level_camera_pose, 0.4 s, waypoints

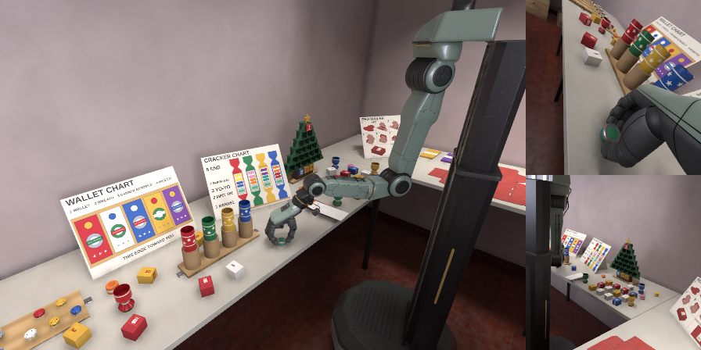R 63 704 900, 0 100 0, -100 0 -6, 32, tips 19 31 148, 31 83 150, 8 82 149, -13 48 79. Base. Camera 727, -1 42 91, 100 2 0
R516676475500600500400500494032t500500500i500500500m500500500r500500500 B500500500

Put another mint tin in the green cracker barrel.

R516670475500600500400500494016t501509499i500494499m500496499r500500494
